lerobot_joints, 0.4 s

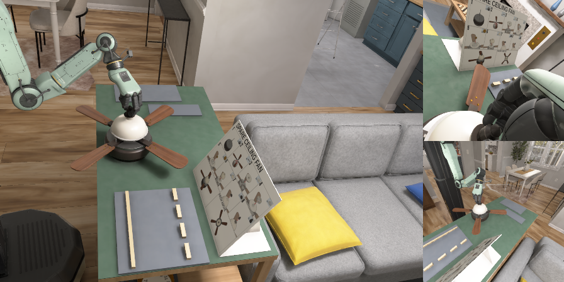R joints -5 4 123 -38 -110 54, 501 -78 210, 0 -1 -100, 37 -93 1, 18, tips 19 37 148, 31 73 150, 8 74 150, -13 52 67. Torso joints 804. Base. Camera 172 -1248 1014, 43 68 -60, 89 -42 16
{"j1.pos": -5.1, "j2.pos": 3.6, "j3.pos": 123.4, "j4.pos": -38.3, "j5.pos": -110.0, "j6.pos": 54.2, "grip.pos": 16, "thumb_x.pos": 18.8, "thumb_y.pos": 36.5, "thumb_z.pos": 148.1, "index_x.pos": 30.7, "index_y.pos": 73.4, "index_z.pos": 149.9, "middle_x.pos": 8.3, "middle_y.pos": 73.9, "middle_z.pos": 150.1, "ring_x.pos": -13.4, "ring_y.pos": 52.1, "ring_z.pos": 67.3, "t1.pos": 803.7, "forward.pos": 0.0, "left.pos": 0.0, "turn_left.pos": 0.0}

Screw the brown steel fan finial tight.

{"j1.pos": -3.9, "j2.pos": 2.1, "j3.pos": 125.2, "j4.pos": -35.5, "j5.pos": -106.9, "j6.pos": 49.6, "grip.pos": 18, "thumb_x.pos": 18.7, "thumb_y.pos": 35.5, "thumb_z.pos": 147.7, "index_x.pos": 31.0, "index_y.pos": 75.1, "index_z.pos": 149.5, "middle_x.pos": 8.3, "middle_y.pos": 74.8, "middle_z.pos": 150.0, "ring_x.pos": -13.4, "ring_y.pos": 52.2, "ring_z.pos": 67.3, "t1.pos": 803.7, "forward.pos": 0.1, "left.pos": 0.0, "turn_left.pos": 0.0}
